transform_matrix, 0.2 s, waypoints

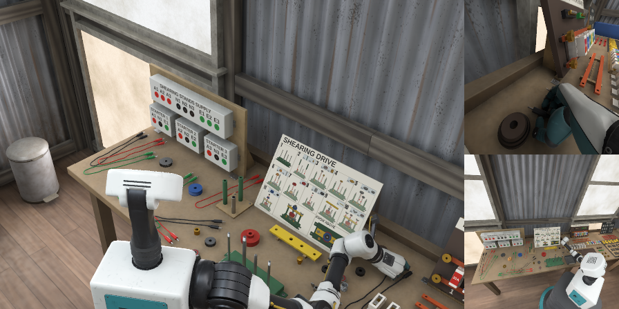R 489 -662 -3, 46 -15 -88, -29 -96 0, 11, tips 17 29 107, 18 65 108, 6 43 74, -10 40 66, -22 39 60. Base. Camera -679 -311 1271, 80 13 -59, 16 -99 0
matrix: 0.837 -0.295 0.461 0.489 -0.256 -0.956 -0.146 -0.662 0.484 0.004 -0.875 -0.003; gripper: 0.011; thumb: 0.017 0.029 0.107; index: 0.018 0.065 0.108; middle: 0.006 0.043 0.074; ring: -0.010 0.040 0.066; little: -0.022 0.039 0.060
base: 0.000 0.000 0.000

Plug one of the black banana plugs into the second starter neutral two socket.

matrix: 0.835 -0.299 0.462 0.490 -0.259 -0.954 -0.149 -0.663 0.486 0.004 -0.874 -0.008; thumb: 0.017 0.029 0.106; index: 0.017 0.066 0.108; little: -0.021 0.039 0.059
